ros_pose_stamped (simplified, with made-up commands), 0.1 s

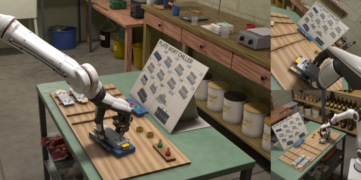R 524 -363 62, 0 1 -100, 99 -12 -1, 53, tips 22 29 177, 34 104 178, 9 104 178, -14 57 88, -31 56 81. Base. Camera -363 -1322 806, 66 63 -40, 70 -72 3
pose: {position: {x: 0.5243, y: -0.3629, z: 0.0621}, orientation: {x: -0.749, y: -0.663, z: -0.001, w: 0.005}}
gripper: {position: 0.0534}
thumb: {thumb_x: 0.0217, thumb_y: 0.0289, thumb_z: 0.1765}
index: {index_x: 0.0340, index_y: 0.1036, index_z: 0.1782}
middle: {middle_x: 0.0093, middle_y: 0.1035, middle_z: 0.1781}
ring: {ring_x: -0.0137, ring_y: 0.0573, ring_z: 0.0883}
little: {little_x: -0.0313, little_y: 0.0557, little_z: 0.0808}
base: {forward: 0.0000, left: 0.0000, turn_left: 0.000}

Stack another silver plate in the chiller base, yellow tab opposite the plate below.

pose: {position: {x: 0.5240, y: -0.3633, z: 0.0687}, orientation: {x: -0.749, y: -0.663, z: -0.001, w: 0.005}}
gripper: {position: 0.0570}
thumb: {thumb_x: 0.0217, thumb_y: 0.0269, thumb_z: 0.1766}
index: {index_x: 0.0340, index_y: 0.1056, index_z: 0.1782}
middle: {middle_x: 0.0093, middle_y: 0.1055, middle_z: 0.1781}
ring: {ring_x: -0.0142, ring_y: 0.0573, ring_z: 0.0912}
little: {little_x: -0.0302, little_y: 0.0558, little_z: 0.0827}
base: {forward: 0.0000, left: -0.0001, turn_left: 0.000}
